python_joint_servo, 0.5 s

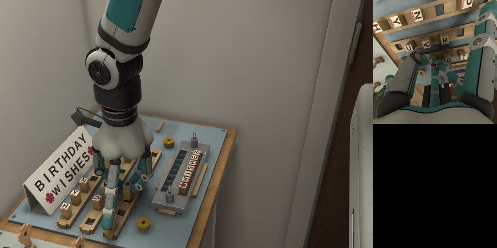R joints 11 44 112 0 24 144, 526 -92 49, 0 0 -100, -90 -43 0, 12, tips 0 -14 146, 107 -35 135, 8 11 145, -8 12 147, -108 -35 134. Torso joints 769. Base. Camera 234 445 597, 25 -78 -57, -95 -31 0
arm.servo_j([0.196, 0.768, 1.955, -0.002, 0.419, 2.508])
arm.gripper.move(0.012)
arm.move_thumb(0.000, -0.014, 0.146)
arm.move_index(0.107, -0.035, 0.135)
arm.move_middle(0.008, 0.011, 0.145)
arm.move_ring(-0.008, 0.012, 0.147)
arm.move_little(-0.108, -0.035, 0.134)
torso.move(0.769)
base.move(0.000, 0.000, 0.000)

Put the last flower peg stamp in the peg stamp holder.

arm.servo_j([0.250, 0.658, 2.011, -0.002, 0.473, 2.454])
arm.gripper.move(0.000)
arm.move_thumb(0.000, -0.012, 0.145)
arm.move_index(0.104, -0.034, 0.136)
arm.move_middle(0.007, 0.010, 0.145)
arm.move_ring(-0.006, 0.009, 0.145)
base.move(0.000, 0.000, 0.001)
